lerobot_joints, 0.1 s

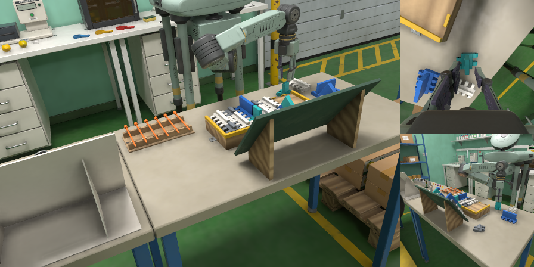R joints 40 111 -59 132 -54 97 -18, 464 166 930, 0 0 -100, -88 -47 0, 33. Torso joints 551. Base. Camera 1553 -634 1462, -81 29 -51, 39 91 -10
{"j1.pos": 40.0, "j2.pos": 110.8, "j3.pos": -59.5, "j4.pos": 132.1, "j5.pos": -54.0, "j6.pos": 96.5, "j7.pos": -18.1, "grip.pos": 27, "t1.pos": 551.2, "forward.pos": 0.0, "left.pos": 0.0, "turn_left.pos": 0.0}

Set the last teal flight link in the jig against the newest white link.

{"j1.pos": 40.0, "j2.pos": 110.4, "j3.pos": -60.4, "j4.pos": 132.7, "j5.pos": -54.8, "j6.pos": 95.9, "j7.pos": -18.2, "grip.pos": 27, "t1.pos": 551.1, "forward.pos": 0.0, "left.pos": -0.2, "turn_left.pos": 0.0}
